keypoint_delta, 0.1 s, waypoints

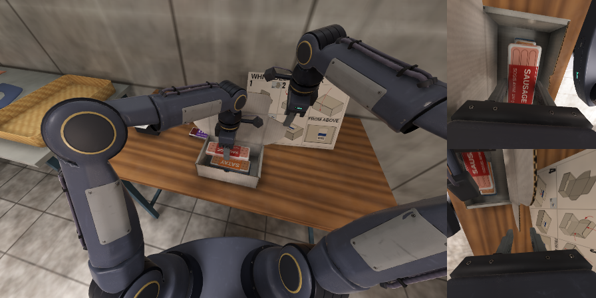R 209 341 419, 6 98 21, 24 -22 95, 36. L 18 468 386, 0 100 0, -21 -1 -98, 58. Base. Head -3 50. Camera 579, 0 77 64, 100 0 0

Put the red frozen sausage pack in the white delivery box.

R499500501500499498500501498 L511536498503501512501500492 B500500500 E499500
